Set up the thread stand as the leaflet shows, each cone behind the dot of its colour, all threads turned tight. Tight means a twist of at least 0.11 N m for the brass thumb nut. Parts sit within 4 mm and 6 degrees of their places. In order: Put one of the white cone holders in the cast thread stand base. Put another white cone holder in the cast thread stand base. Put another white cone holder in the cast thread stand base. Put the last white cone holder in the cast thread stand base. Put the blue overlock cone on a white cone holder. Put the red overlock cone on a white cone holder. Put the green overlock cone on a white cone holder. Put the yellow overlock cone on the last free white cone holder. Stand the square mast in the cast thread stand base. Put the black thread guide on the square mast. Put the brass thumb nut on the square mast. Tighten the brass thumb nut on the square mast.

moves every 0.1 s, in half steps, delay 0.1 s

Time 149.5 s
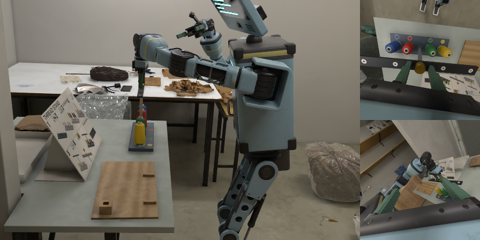C520 R511555744448513416426542553110e572616803 L459613690500600499494499400045e505572630

L516458488506500508500
L523470480510500514500
L528480478513500519500e482506414
L533482475517500520500
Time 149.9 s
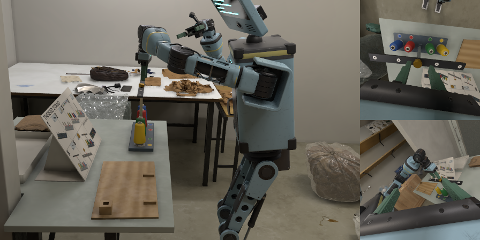C520 R511555744448513416426542553110e572616803 L462604688493600504493503400045e503568621

L540482473518500523500
L543482470519500525500
L546480469519500525500
L543482470518500523500
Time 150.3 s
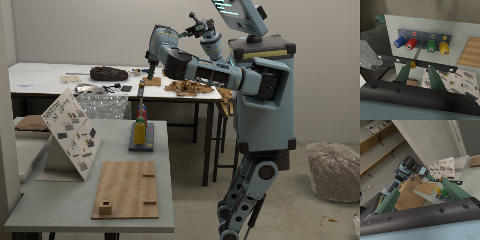C520 R511555744448513416426542553110e572616803 L470600682475595516492515401045e501569601

L535484476515500519500
L525490483510500514500
hold
L503500499
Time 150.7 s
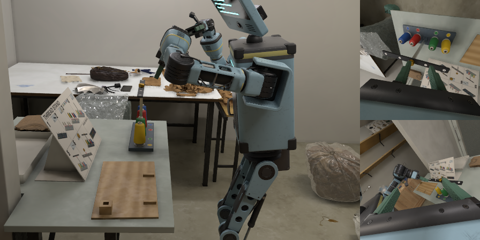C520 R511555744448513416426542553110e572616803 L478597676460588527489524404045e503570588

hold
hold
hold
hold
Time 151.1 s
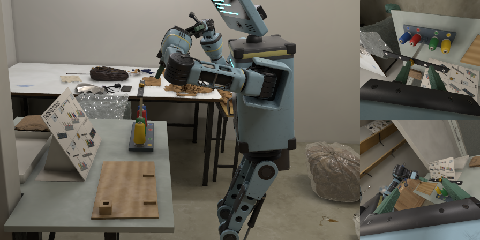C520 R511555744448513416426542553110e572616803 L479597676460588527489524404045e503570588

hold
hold
hold
hold
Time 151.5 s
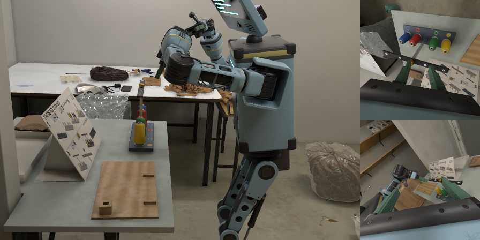C520 R511555744448513416426542553110e572616803 L479597676460588527489524404045e503570588

hold
hold
hold
hold
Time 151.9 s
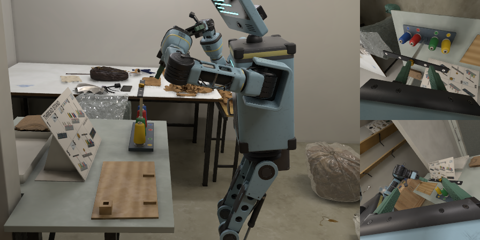C520 R511555744448513416426542553110e572616803 L479597676460588527489524404045e503570588

done
